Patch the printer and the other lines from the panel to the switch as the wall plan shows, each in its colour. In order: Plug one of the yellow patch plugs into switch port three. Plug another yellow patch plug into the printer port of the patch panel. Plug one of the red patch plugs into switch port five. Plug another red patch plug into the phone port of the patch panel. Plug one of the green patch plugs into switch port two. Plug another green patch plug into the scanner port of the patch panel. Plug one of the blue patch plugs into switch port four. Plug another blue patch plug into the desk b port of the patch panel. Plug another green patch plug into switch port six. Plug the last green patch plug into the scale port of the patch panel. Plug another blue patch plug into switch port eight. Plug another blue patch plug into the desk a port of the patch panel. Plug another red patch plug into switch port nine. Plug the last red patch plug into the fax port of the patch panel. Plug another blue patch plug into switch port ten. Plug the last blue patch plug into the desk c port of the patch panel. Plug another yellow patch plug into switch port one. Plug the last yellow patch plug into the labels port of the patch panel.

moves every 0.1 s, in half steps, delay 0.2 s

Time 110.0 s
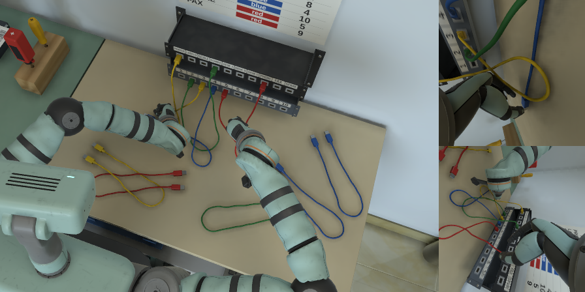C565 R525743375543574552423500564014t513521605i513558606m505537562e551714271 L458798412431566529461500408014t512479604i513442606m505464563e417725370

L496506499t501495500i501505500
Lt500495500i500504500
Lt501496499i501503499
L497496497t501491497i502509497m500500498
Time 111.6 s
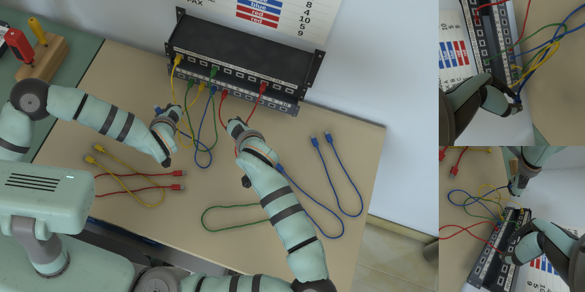C565 R525743375543574552423500564014t513521605i513558606m505537562e551714271 L470762395451568555426500433004t512473605i514451605m505463555e406702368

L508486494t502489496i502511496
Lt502492498i501508498
Lt501494498i500506498m500500501
L498498499
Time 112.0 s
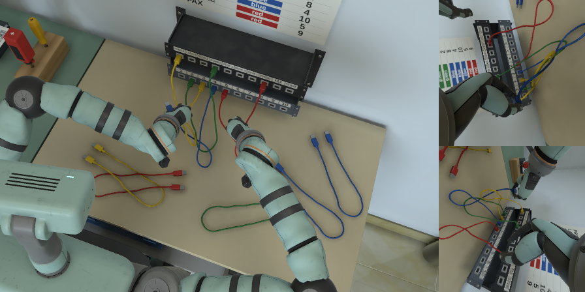C565 R525743375543574552423500564014t513521605i513558606m505537562e551714271 L476756393460568561416500446004t512473605i514451606m505462553e405701368

Lm500500502
Li501507498
hold
B500496500
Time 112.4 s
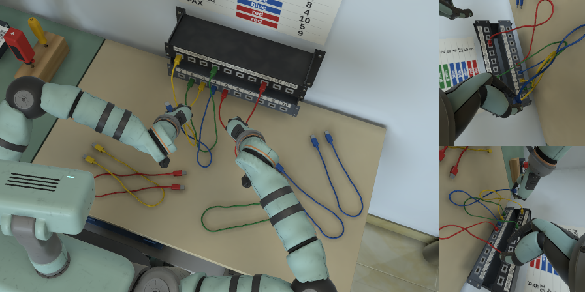C565 R525743375543574552423500564014t513521605i513558606m505537562e551714271 L477756393460568561416500446005t512474604i513450606m505462554e405702368

B500485500
B500473500
B500467500
B500472500
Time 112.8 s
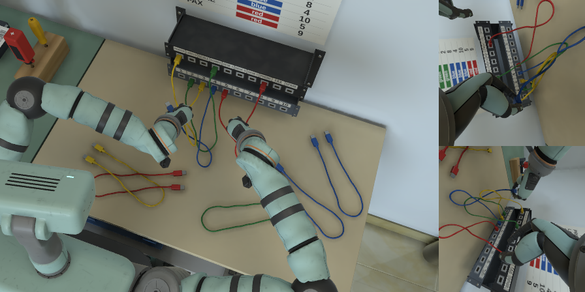C565 R526743374543574552423501564014t513521605i513558606m505537562e554714270 L478756393461569561416500446005t512474604i513450606m505462555e408702367

B500486500
hold
hold
hold
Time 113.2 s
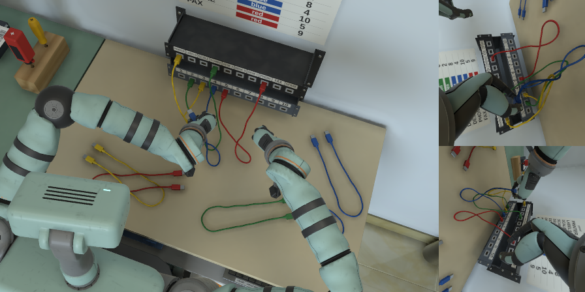C565 R542744369542575552423499564014t513521605i513558606m505537562e564714266 L493757388460567562416499446005t512474604i513450606m505462555e418701364

hold
hold
hold
hold
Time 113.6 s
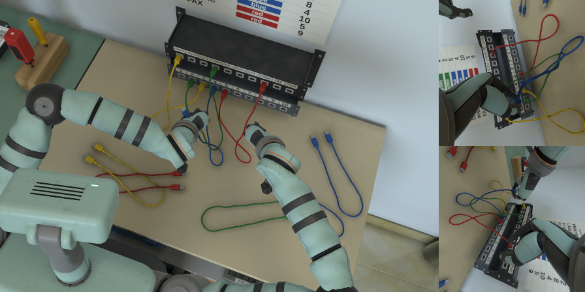C565 R537743371543574552423500564014t513521605i513558606m505537562e564714266 L488756389461568561416500446005t512474604i513450606m505462555e418702364

hold
hold
hold
hold
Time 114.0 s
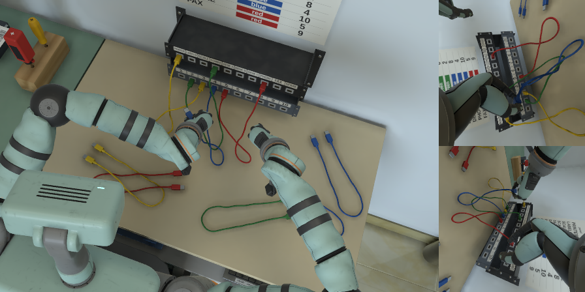C565 R538743370543574552423500564014t513521605i513558606m505537562e564714266 L490756389460568561416500446005t512474604i513450606m505462555e418701364

L504492498498510499500
L507488504498522499500
L517484511498534499500
L530476517497546497500
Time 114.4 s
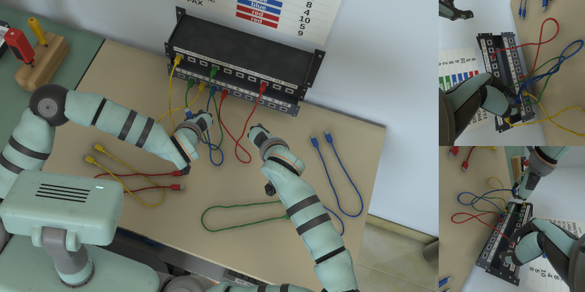C565 R539743370543574552423500564014t513521605i513558606m505537562e564714266 L490756389462569562414500448005t512474604i513450606m505462555e417702364

L544472526497552497500t501492498i501509497
L554470535498554499500t501491498i501510497
L561476543498556499500t502490497i502511496m500500499
L562486551498556499500t502488497i502512496
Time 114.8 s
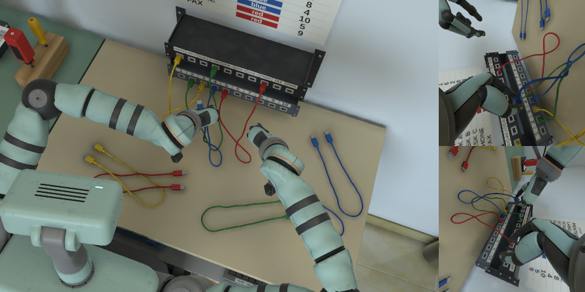C565 R538743371543574552423500564014t513521605i513558606m505537562e564714266 L498752393484570569402500478005t512474604i513451606m505462555e410707371

L553498555498552499500t502487496i502513495m500500498
L542508556498546499500
L530516548500530497500
L516518537501514496500
